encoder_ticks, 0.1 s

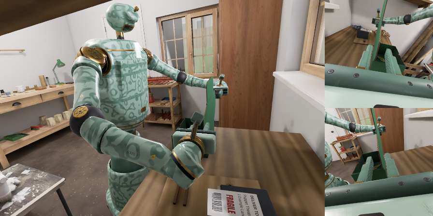R joints 49 47 -43 57 -63 107 43, 523 -279 197, 4 100 -1, 100 -4 0, 28. L joints 54 37 -53 61 -58 92 -128, 542 150 195, -5 -100 0, -100 5 1, 30. Torso joints 296. Base. Camera 603 -768 427, -38 88 -30, 93 36 -11
2604,2587,1553,2696,1326,3267,2537,28,2667,2467,1449,2743,1386,3100,590,30,296,0,0,2048

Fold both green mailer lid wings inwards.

2580,2568,1568,2771,1349,3168,2609,20,2654,2439,1454,2788,1389,3024,640,20,296,0,0,2048
